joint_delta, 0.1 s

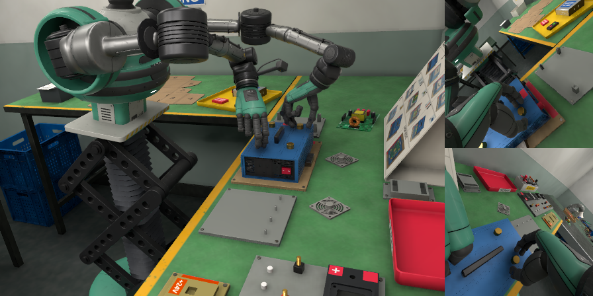R joints 106 11 -110 105 79 -105 158, 412 -28 89, 0 -1 -100, 43 -90 1, 31, tips 15 24 124, 23 70 125, 6 69 125, -10 40 66, -21 39 60. L joints 94 15 -99 56 112 -112 -146, 499 109 89, 0 0 -100, 99 -16 0, 30, tips 15 -24 124, 24 -70 125, 6 -69 125, -10 -40 66, -21 -40 60. Torso joints 241. Base. Camera 670 -931 492, -34 85 -41, 94 34 -8

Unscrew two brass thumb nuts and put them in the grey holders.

R500499501497502499501500t500501500i500500500m500499500r500500501l500500500 L499500501500500500502500t500499500m500501500r500500501l500500500 B500500500
